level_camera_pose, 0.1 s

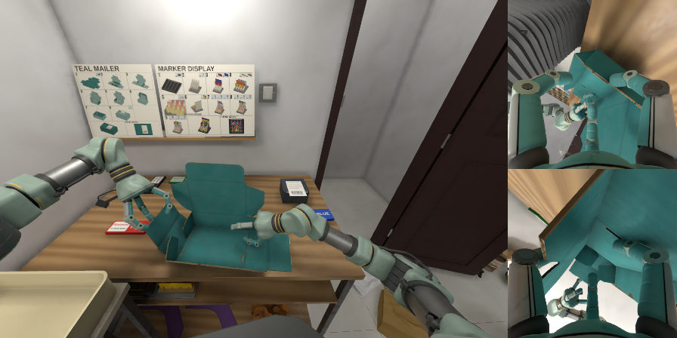R -43 510 433, -78 53 33, -27 19 -94, 69, tips 0 -42 145, 37 21 146, -37 22 146. L -309 404 378, 45 85 -26, -69 52 50, 63, tips 0 37 140, 36 -21 143, -35 -20 142. Base. Head -12 30. Camera 559, 0 51 86, 100 0 0
R489627358422553533473519406069t500500500i500500500m500500500 L423601345545585474431552550063t500500500i500500500m500500500 B500500500 E500500

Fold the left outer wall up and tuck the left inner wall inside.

R489631358422553533472519406086t500503500i528507497 L411603342552585487425552541077t500511506i505497504m494497505
